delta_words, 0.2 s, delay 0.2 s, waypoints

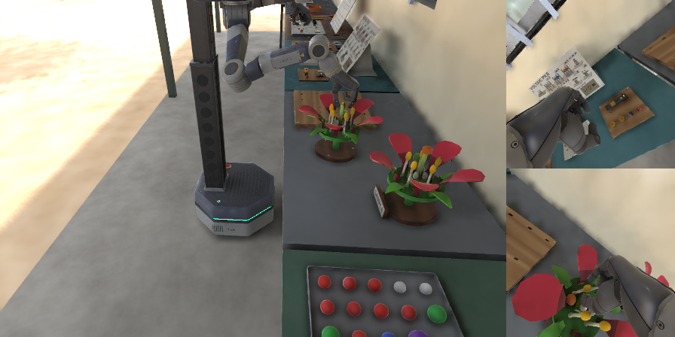R 326 499 1092, 0 100 0, 100 0 -9, 16, tips 15 26 124, 15 69 126, 6 44 74, -10 40 66, -22 39 60. L 266 407 1945, -1 100 0, -100 -1 9, 11, tips 17 -28 107, 17 -65 108, 6 -43 74, -10 -40 66, -21 -39 59. Base. Camera 1519, -1 58 81, 100 2 0

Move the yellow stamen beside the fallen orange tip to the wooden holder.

R down 1 away 1 ccw 1 close 8t500505500i500492500m500500499r501500499l500500500 L away 1 tipnear 1 open 1t501501500i501500500m500500500r500499499l500500500 B500500500
